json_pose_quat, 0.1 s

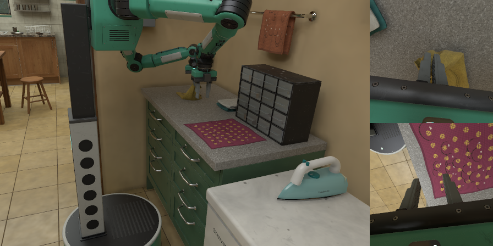R 414 -234 1100, 0 0 -100, 100 -7 0, 40. L 579 189 1040, 15 1 -99, -82 55 -12, 4. Base. Camera -186 -1394 1485, 38 85 -38, 92 -39 5
{"right": {"position": [0.414, -0.234, 1.100], "rotation": [0.001, -0.730, -0.684, 0.002], "gripper": 0.040}, "left": {"position": [0.579, 0.189, 1.040], "rotation": [0.069, -0.472, 0.878, -0.033], "gripper": 0.004}, "base": [0.000, 0.000, 0.000]}

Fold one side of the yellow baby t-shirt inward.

{"right": {"position": [0.414, -0.234, 1.099]}, "left": {"position": [0.583, 0.168, 1.031], "rotation": [0.060, -0.445, 0.893, -0.028]}}
